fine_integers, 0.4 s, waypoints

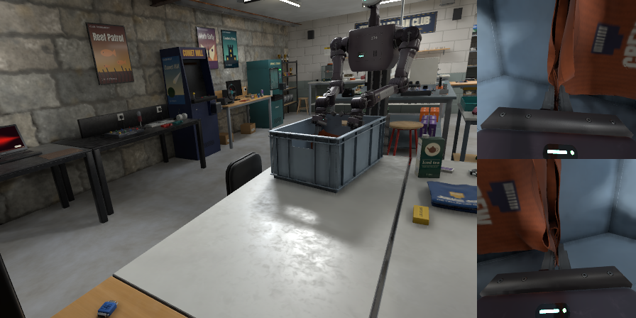R 610 -114 170, 33 -1 -94, 94 -3 33, 6. L 615 103 169, 33 -1 -94, -94 3 -33, 8. Base. Camera 2157 696 589, -69 -66 -30, -67 74 -8
61006,-11412,17012,20609,20063,3442,645,61488,10261,16858,-20119,20698,-3537,794,0,0,0

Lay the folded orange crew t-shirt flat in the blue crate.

61889,-11379,16089,20658,20103,3362,463,62445,10237,15937,-20126,20705,-3533,819,20,3,-1
